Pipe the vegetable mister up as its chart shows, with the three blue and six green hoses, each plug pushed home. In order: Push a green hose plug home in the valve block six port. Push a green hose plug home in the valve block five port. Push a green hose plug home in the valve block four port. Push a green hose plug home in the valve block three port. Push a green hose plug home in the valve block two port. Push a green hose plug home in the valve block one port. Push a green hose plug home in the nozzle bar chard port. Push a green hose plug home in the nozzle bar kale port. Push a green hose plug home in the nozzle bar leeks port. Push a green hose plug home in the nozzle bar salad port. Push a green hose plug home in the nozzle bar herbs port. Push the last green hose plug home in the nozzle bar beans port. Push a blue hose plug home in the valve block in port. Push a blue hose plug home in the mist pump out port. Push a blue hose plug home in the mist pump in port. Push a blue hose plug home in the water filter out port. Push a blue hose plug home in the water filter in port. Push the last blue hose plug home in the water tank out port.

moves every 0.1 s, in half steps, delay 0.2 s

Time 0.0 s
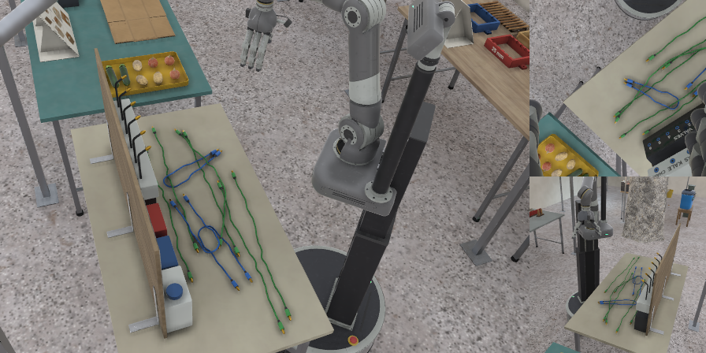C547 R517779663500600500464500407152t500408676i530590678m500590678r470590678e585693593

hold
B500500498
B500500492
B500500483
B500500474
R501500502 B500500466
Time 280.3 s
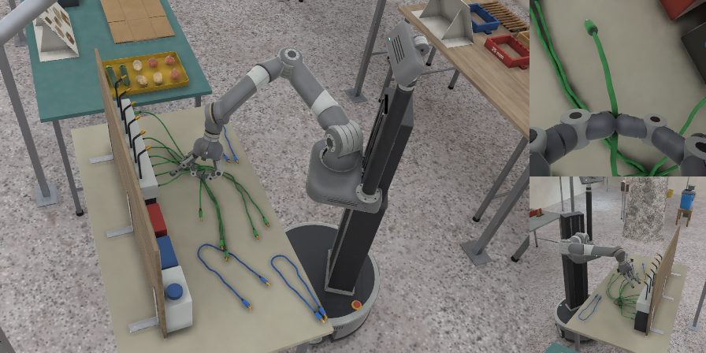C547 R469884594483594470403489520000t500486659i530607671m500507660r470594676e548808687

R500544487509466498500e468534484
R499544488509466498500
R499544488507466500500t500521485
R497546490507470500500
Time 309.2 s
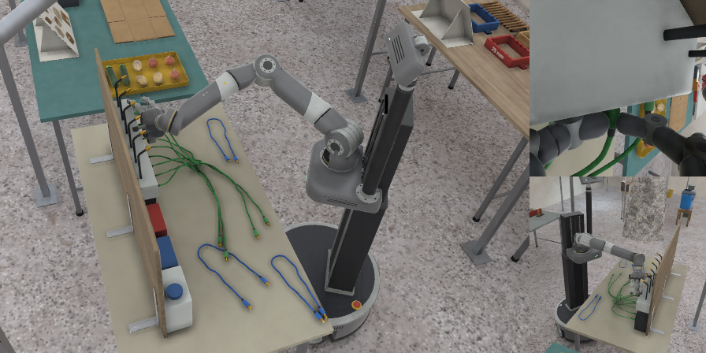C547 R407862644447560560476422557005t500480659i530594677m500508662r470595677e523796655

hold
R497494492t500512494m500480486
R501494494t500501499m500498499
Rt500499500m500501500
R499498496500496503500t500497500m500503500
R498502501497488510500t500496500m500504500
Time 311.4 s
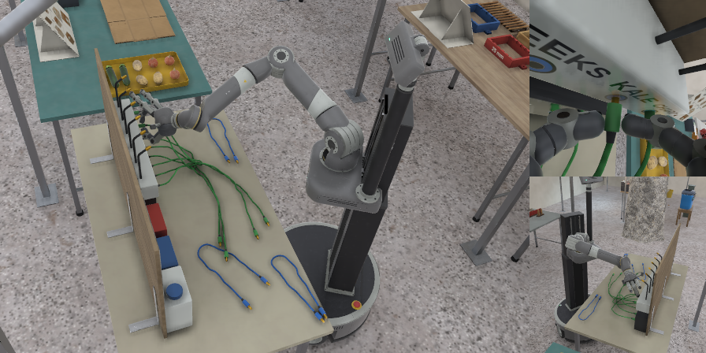C547 R406863644418547533478421557014t500476658i530623659m500513660r470624657e538800676

Rt500513494i500498501m500485490r500495505
Rt500519489i500495504m500475481r500493506
Rt500520489i500492506m500472479r500493506
Rt500520489i500494505m500471478r500490508
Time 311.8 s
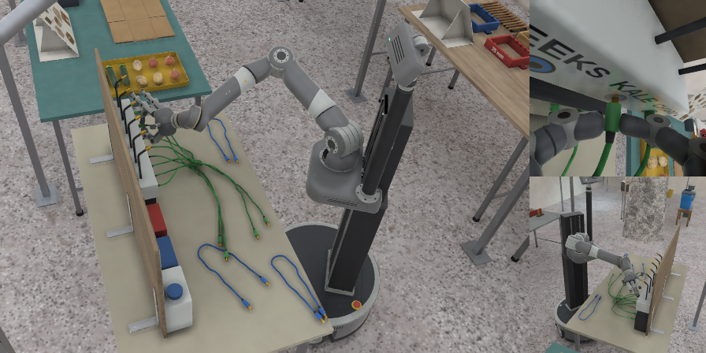C547 R406863644418547533478421557009t500478658i530620661m500510660r470623659e538800676

Rt500519490i500496503r500494504
Ri500498501r500495503
Rm500470478r500497502
R498500497i500498501r500494503
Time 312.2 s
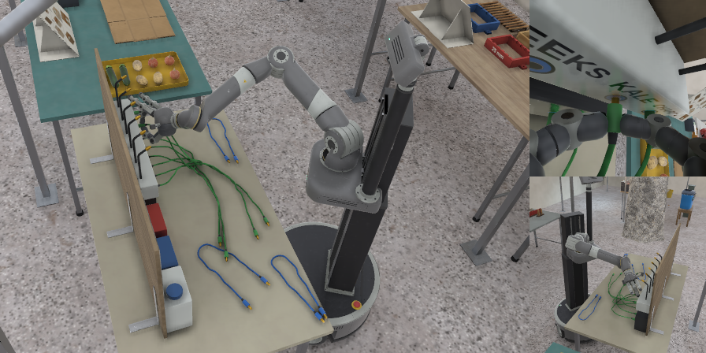C547 R406863644418547533478421557008t500480657i530611669m500511660r470611668e538800676

R494498495i500495503r500494504
R491498494
R487498493i500495503r500495502
R486498491i500496502r500499500
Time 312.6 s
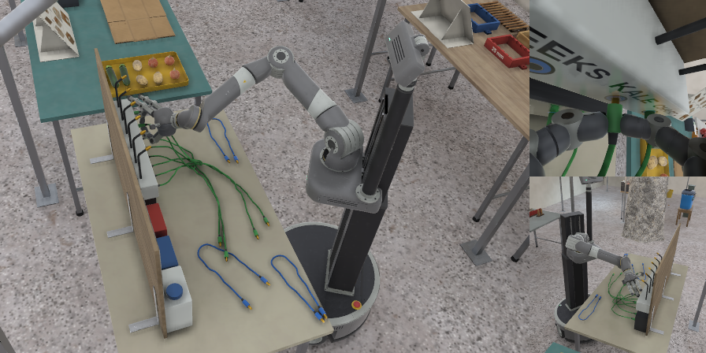C547 R405863644418547533478421557007t500480657i530607670m500511660r470605672e538800676

R483498491t500518491r500499500
R481498489i500497501r500496502
R479498489t500518491i500497501m500470479
R484500489
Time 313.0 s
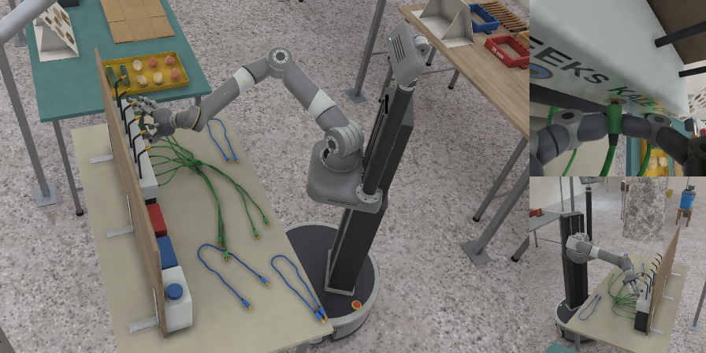C547 R404863644418547533478421557007t500480656i530601674m500511659r470602673e537800675

R487498490i500496502r500497501
hold
hold
R496498495e498504501
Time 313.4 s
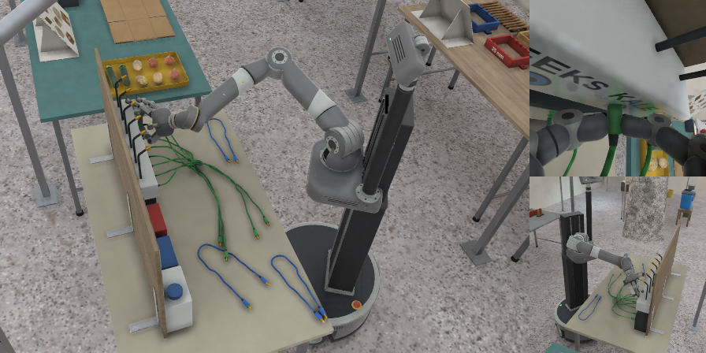C547 R403863643418547533478421557007t500480656i530598675m500511659r470597676e536800674

R505498496e505502506
R506498498
hold
hold
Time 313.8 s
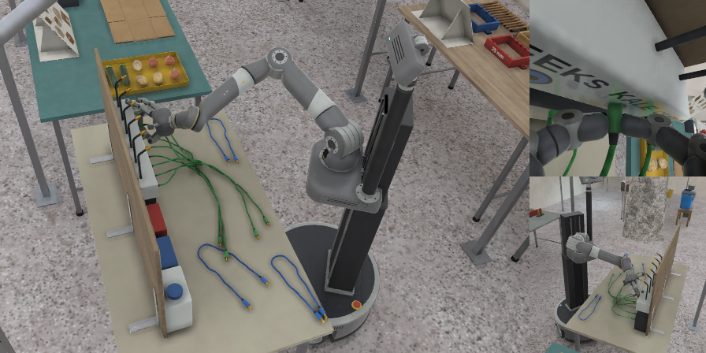C547 R404863643418547533478421557007t500480656i530596676m500511660r470595676e537801675

Rt500509495m500483490
R502500499t500499500m500499500
Rt500498500m500501500
R500500497t500498500m500502500
